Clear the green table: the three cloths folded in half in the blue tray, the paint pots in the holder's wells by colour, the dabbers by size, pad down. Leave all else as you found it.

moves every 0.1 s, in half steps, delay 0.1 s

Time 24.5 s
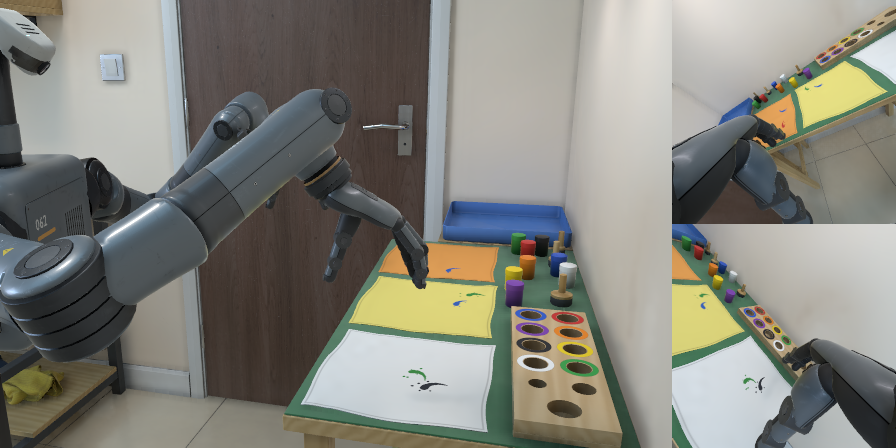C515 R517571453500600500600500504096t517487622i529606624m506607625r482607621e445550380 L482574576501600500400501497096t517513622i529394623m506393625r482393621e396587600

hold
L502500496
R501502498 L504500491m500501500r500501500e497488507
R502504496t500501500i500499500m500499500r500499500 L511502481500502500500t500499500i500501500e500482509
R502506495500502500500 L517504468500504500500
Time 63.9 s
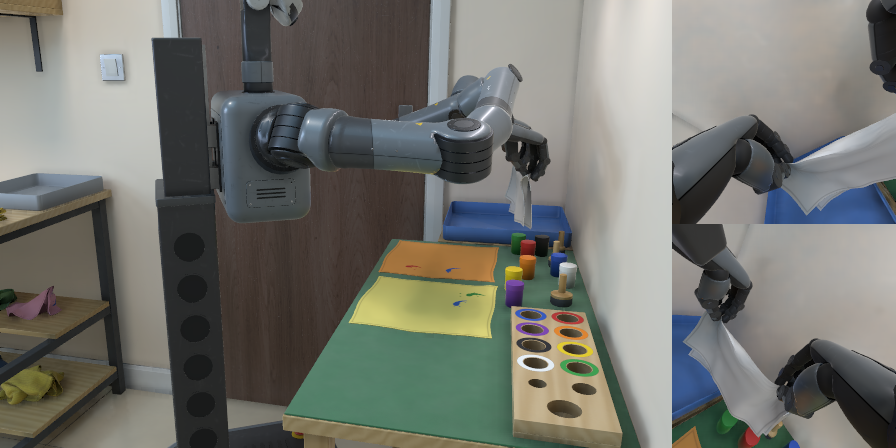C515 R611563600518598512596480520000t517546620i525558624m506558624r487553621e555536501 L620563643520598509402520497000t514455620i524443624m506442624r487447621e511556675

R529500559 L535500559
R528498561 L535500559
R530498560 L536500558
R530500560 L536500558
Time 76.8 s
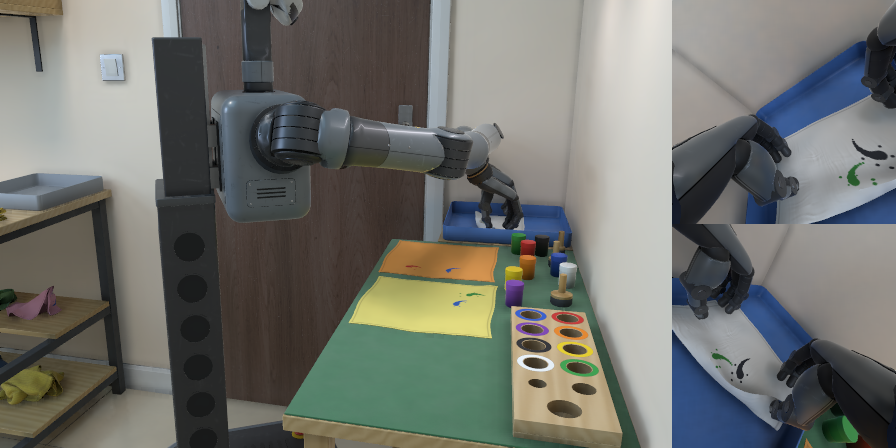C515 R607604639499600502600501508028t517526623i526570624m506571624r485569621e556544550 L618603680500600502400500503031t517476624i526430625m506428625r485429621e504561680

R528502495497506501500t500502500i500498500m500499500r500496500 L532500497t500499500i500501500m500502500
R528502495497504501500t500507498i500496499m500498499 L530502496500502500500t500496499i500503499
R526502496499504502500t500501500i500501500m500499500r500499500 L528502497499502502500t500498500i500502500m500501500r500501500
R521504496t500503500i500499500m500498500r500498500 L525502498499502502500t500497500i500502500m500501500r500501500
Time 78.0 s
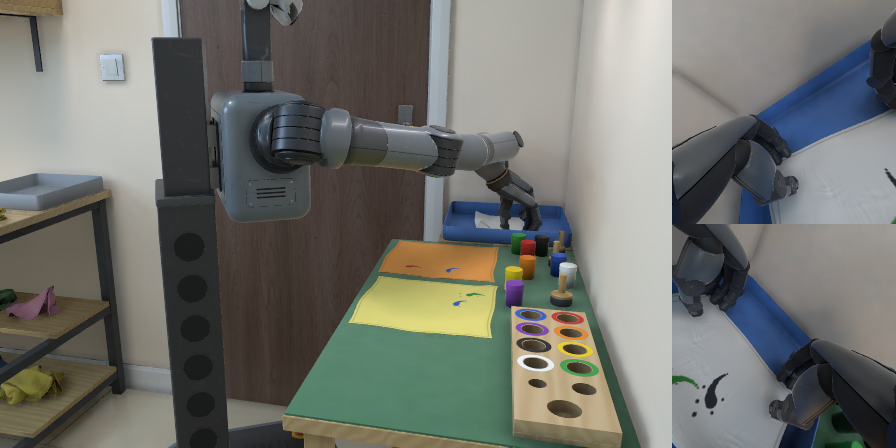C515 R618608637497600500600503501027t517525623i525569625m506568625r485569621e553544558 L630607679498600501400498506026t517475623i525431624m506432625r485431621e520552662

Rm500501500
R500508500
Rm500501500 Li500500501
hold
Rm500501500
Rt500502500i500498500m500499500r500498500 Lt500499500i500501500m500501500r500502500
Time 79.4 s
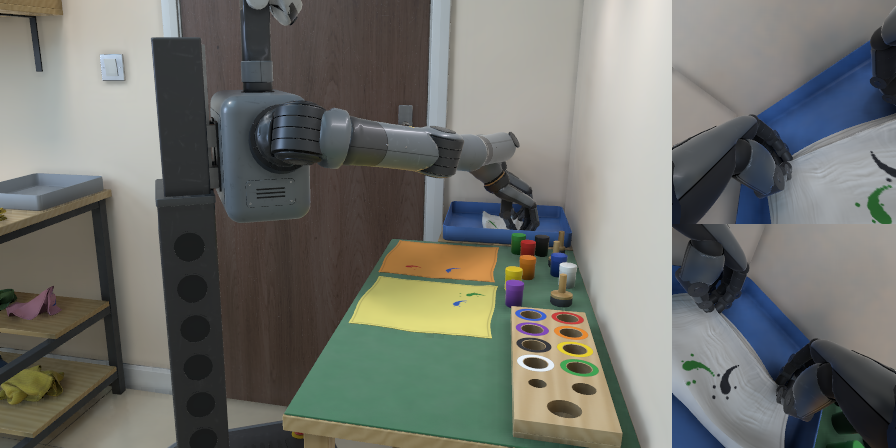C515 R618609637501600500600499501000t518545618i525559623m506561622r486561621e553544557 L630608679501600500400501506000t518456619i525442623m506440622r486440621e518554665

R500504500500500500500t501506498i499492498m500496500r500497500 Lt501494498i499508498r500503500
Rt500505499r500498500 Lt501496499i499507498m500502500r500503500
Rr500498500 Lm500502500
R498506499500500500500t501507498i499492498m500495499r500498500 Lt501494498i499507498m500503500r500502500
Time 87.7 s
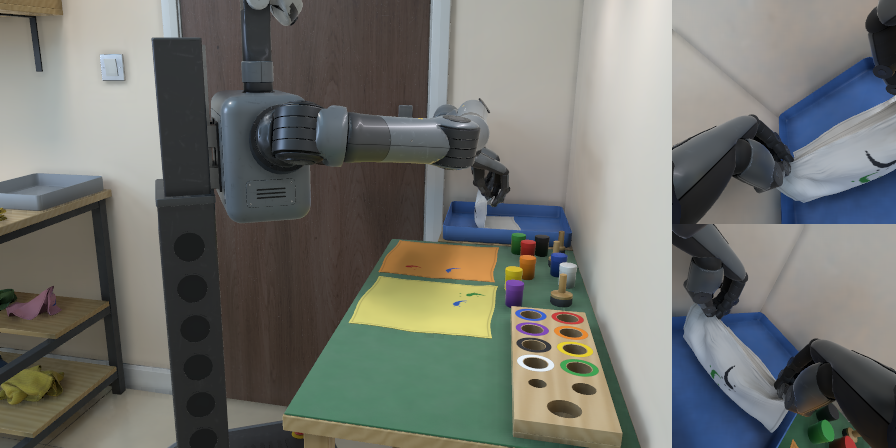C515 R601588641507599508599492514000t518549619i524555624m506557625r487550621e558538544 L609587684508599508400508498000t516453620i524444625m506443624r487450621e493560690

R527512494500504496500 L528510495499502497500
R527514494499504497500 L528512495500504496500
R523516497499504497500 L526516496500504496500
R523516497499504497500 L525518498497502497500
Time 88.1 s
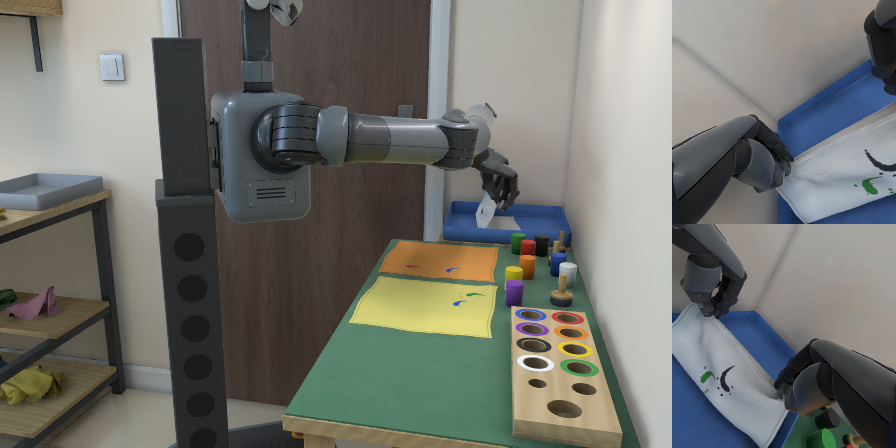C515 R607590640509599507599490511000t518549619i524555624m506557625r487550621e558538546 L615589683510599507401510501000t516453620i524444625m506443624r487450621e497560686

R523518497499504497500 L525518498497502497500
R521520496499504497500 L524520495499502497500
R520522496499504497500 L521522496499502497500
R519524497499504497500 L519524497499502497500
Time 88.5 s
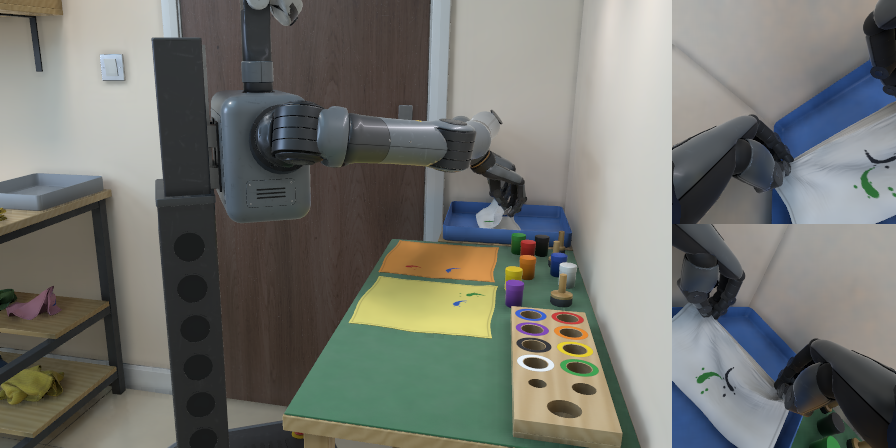C515 R612595640511599506599488508000t518549619i524555624m506557625r487550621e557540548 L621594682512599505401512502000t516453620i524444625m506443624r487450621e501560683

R517524497499504497500 L518524499499502497500
R514524498499504497500 L516524498499502497500
R512524499 L512524499
R508522497499502497500 L507524499
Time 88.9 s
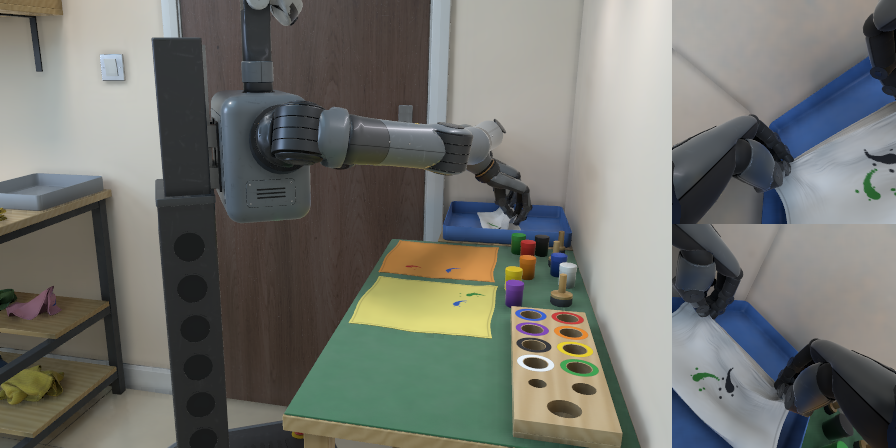C515 R615600639513599505599487505000t518549619i524555624m506557625r487550621e556542550 L625599682513599504401513504000t516453620i524444625m506443624r487450621e504561679

R503520499 L504520500
R500518500 L502516501
R498516499 L498514499
R498512499 L497512501498502499500
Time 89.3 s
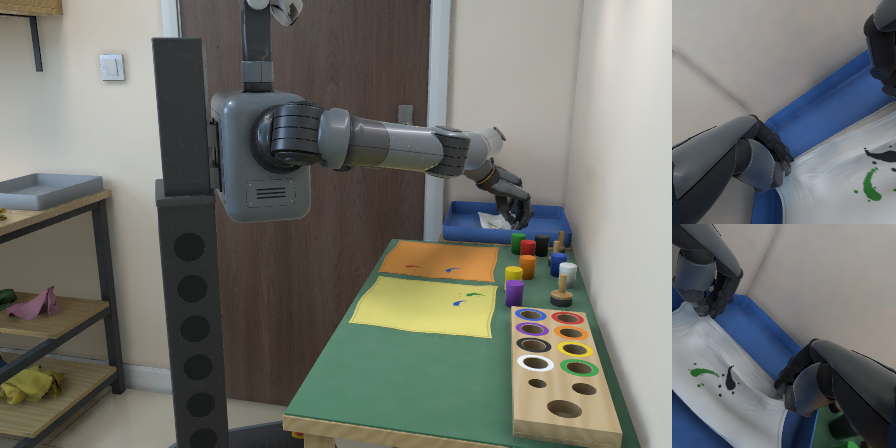C515 R616604639514599504599486505000t518549619i524555624m506557625r487550621e556543551 L626603682514599504401514504000t516453620i524444625m506443624r487450621e506562678

R498508499 L497508501
L500504500
hold
R500500500
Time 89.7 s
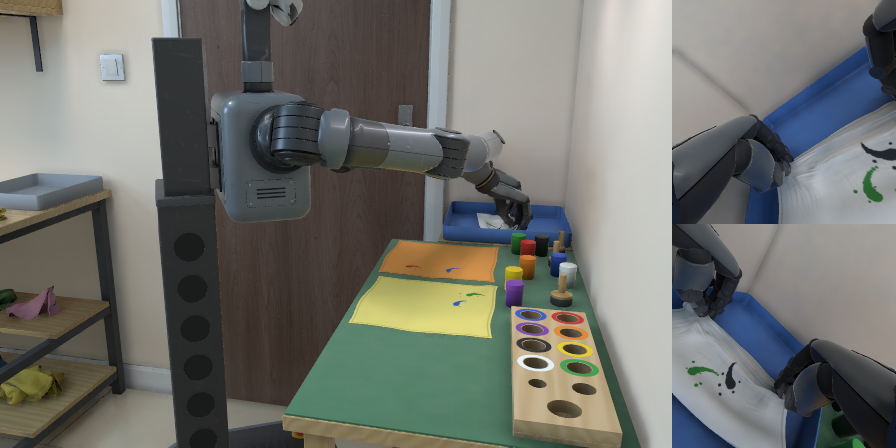C515 R616606639514599504599486505000t518549619i524555624m506557625r487550621e555544552 L625605682514599503401514504000t516453620i524444625m506443624r487450621e505563677

hold
hold
R498496499 L497496501
R498492499 L496492500502498501500
R496486500499500502500 L495486502
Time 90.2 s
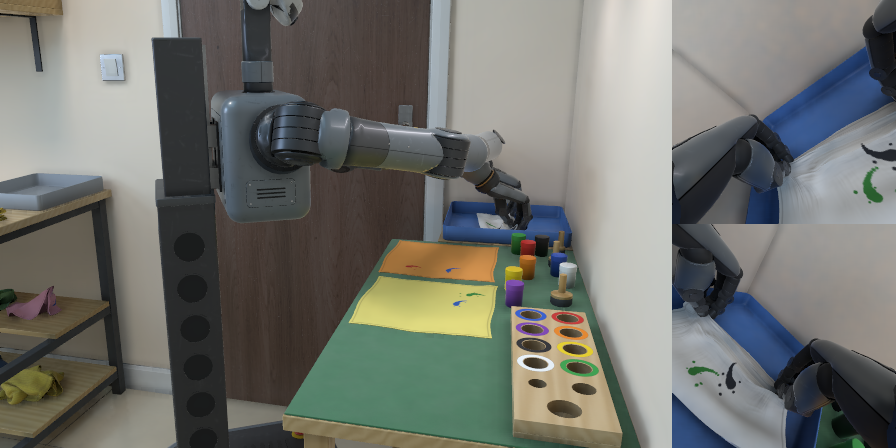C515 R616606639514599504599486505000t518549619i524555624m506557625r487550621e555544552 L625605682514599503401514504000t516453620i524444625m506443624r487450621e505563678

R493480501501498503500 L493482501
R491474500501496503500 L490476502501500503500
R488472501501496503500 L488470503503498503500
R486470502501496503500e505494489 L486468502503498503500
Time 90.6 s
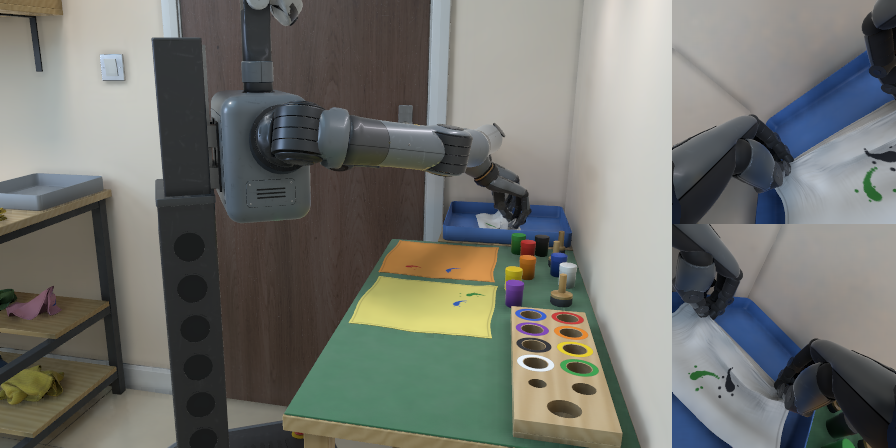C515 R614602639512599505599487506000t518549619i524555624m506557625r487550621e556542550 L623601682513599504401513504000t516453620i524444625m506443624r487450621e504562679

R484470502500496504500e504496491 L481470503501498503500
R479472504502496505500 L476472505500496504500
R474474504503496503500 L473476506502496505500
R474476504503496503500 L472478505503496503500e481490522
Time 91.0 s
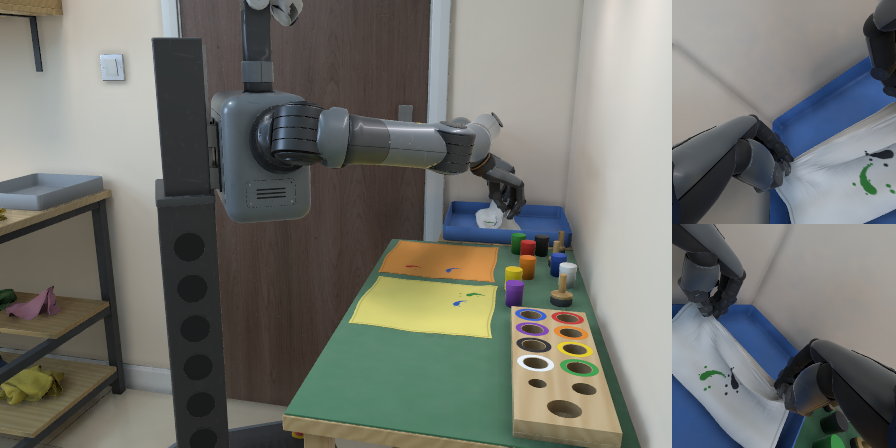C515 R610595640509599507599490509000t518549619i524555624m506557625r487550621e557541548 L619594683510599506400510501000t516453620i524444625m506443624r487450621e501561683

R472480505502494505500 L472480505503496503500
R469484506500494504500 L469484506502496505500
R469488506500496504500 L467488505502496505500
R469492506502496505500 L466490507502496505500
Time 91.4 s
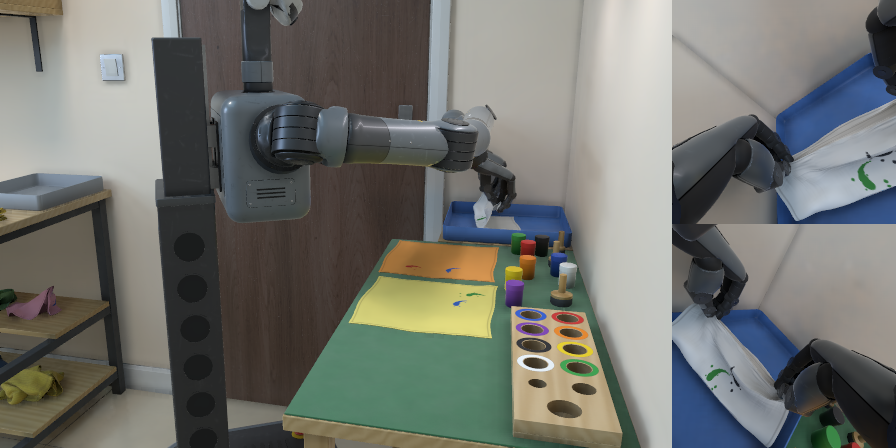C515 R603591641506599508599493513000t518549619i524555624m506557625r487550621e558539546 L612590684507599508400507498000t516453620i524444625m506443624r487450621e497560687

R467494505502496505500 L466494507
R466498507500496504500 L466498507500498504500
R466502507498496504500 L466502507500498504500
R468506508498496504500 L468504508500496504500
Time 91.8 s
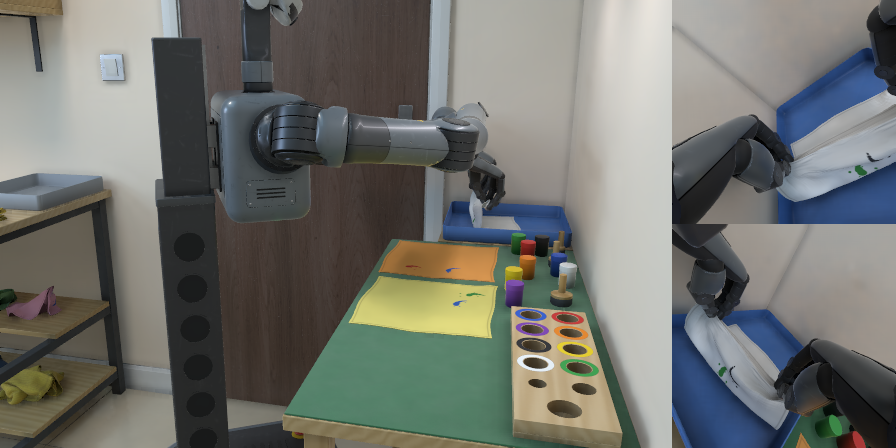C515 R596590643502600509599496516000t518549619i524555624m506557625r487550621e558539545 L605589686504600509400504496000t516453620i524444625m506443624r487450621e491560691

R471508507500498504500 L469508506
R473506506 L473506506501498503500
R479504504499498502500 L476506505500498504500
R483504503499498502500 L480504504
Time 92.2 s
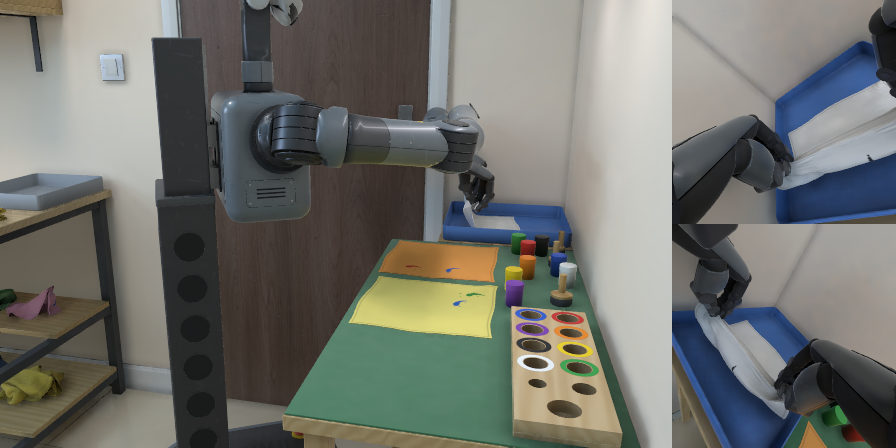C515 R591591644500600509598499517000t518549619i524555624m506557625r487550621e558540545 L599590687502600509400502494000t516453620i524444625m506443624r487450621e486561693

R486504502 L485502504
R490504502499500502500 L490502502
R494502499
L497500501
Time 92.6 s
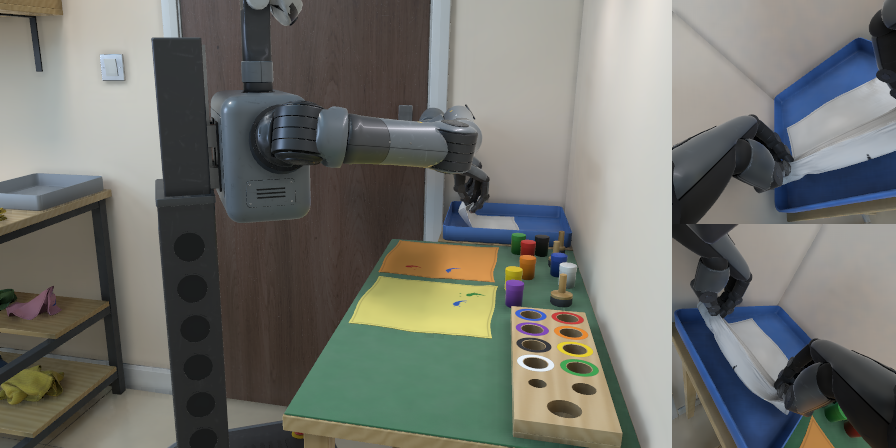C515 R587592645499600508598500518000t518549619i524555624m506557625r487550621e558540546 L595591688500600509400501494000t516453620i524444625m506443624r487450621e483561694

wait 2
L500500500
hold
R503500499 L503500499
R504502500 L505502498
R507504499501500498500 L510504498
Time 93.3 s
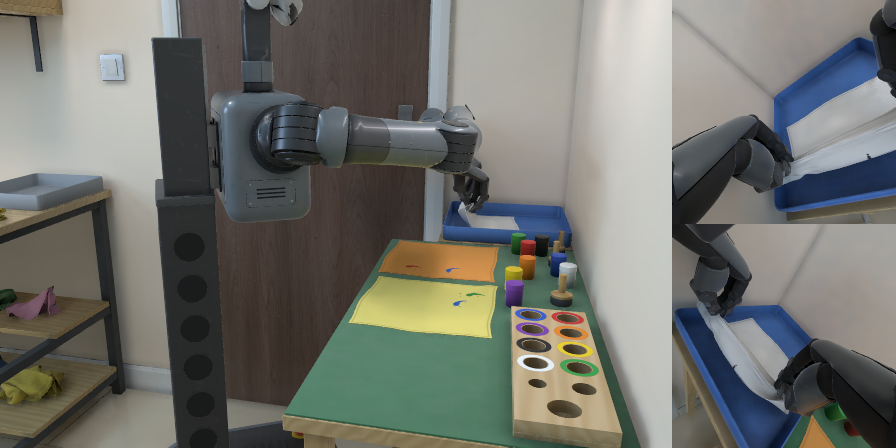C515 R587593645499600508598500518000t518549619i524555624m506557625r487550621e558540546 L595591688500600509400501494000t516453620i524444625m506443624r487450621e483561695

R510506498499500497500 L512506499499502497500
R512508497499502497500 L516508498
R514508498500502496500 L519510497499502497500
R517510497500502496500 L520508496500502496500
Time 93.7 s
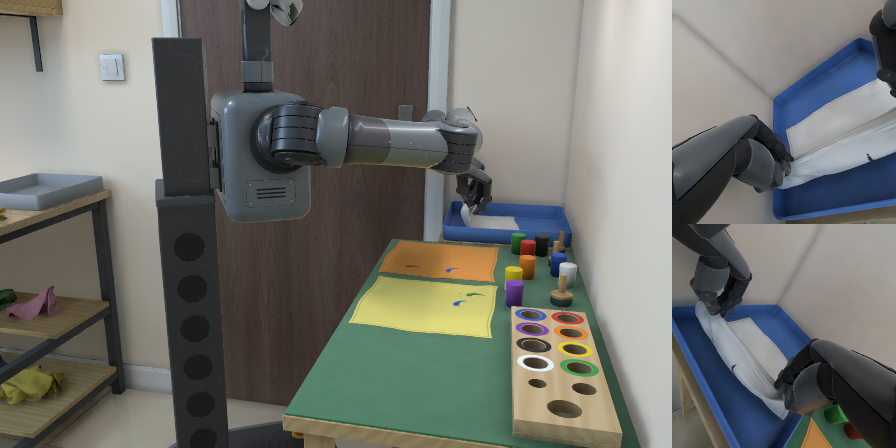C515 R590594644500600508598499517000t518549619i524555624m506557625r487550621e558540546 L598593687501600508400501495000t516453620i524444625m506443624r487450621e485561693

R518510495500502496500 L520508496500502496500
R517510497499504497500 L520510496500502496500
R517510497499504497500e498510505 L521510496500502496500
R517510497500504496500 L521510496499502497500
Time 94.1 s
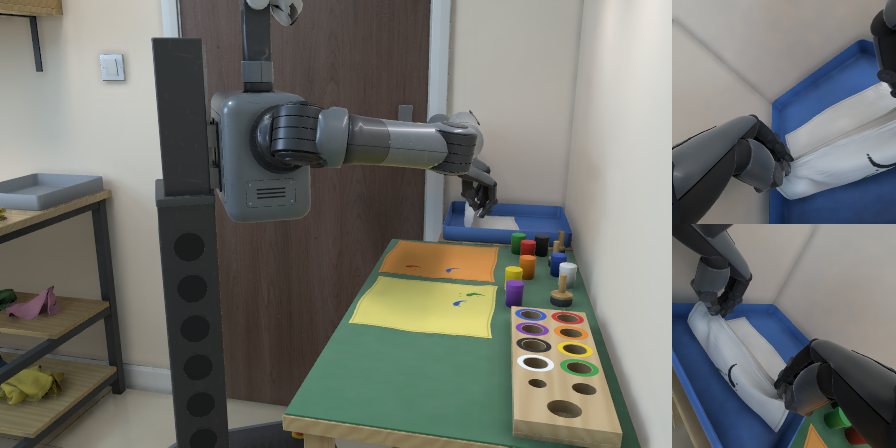C515 R593596644503600508599496515000t518549619i524555624m506557625r487550621e558541546 L602595686504600508400504497000t516453620i524444625m506443624r487450621e488563691

R515510496 L520508496497504497500
R517508497500502496500 L520508496500504496500
R517508497500504496500 L521508496500502496500
R517510497499504497500 L521508496500502496500
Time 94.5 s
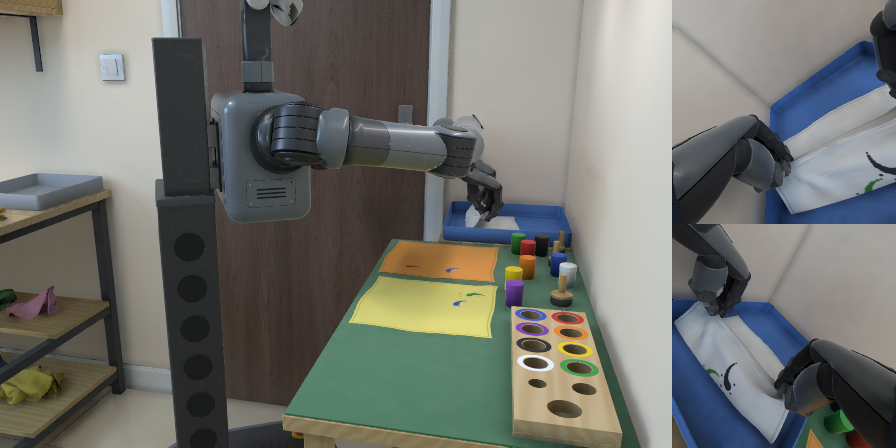C515 R597598643505600507599494514000t518549619i524555624m506557625r487550621e557542547 L606597686506600507400506499000t516453620i524444625m506443624r487450621e491563689

R517510497499504497500 L519510497499502497500
R517508497499504497500 L520510496499504497500
R517508497499504497500 L520510496
R517510497499504497500 L519510497499502497500
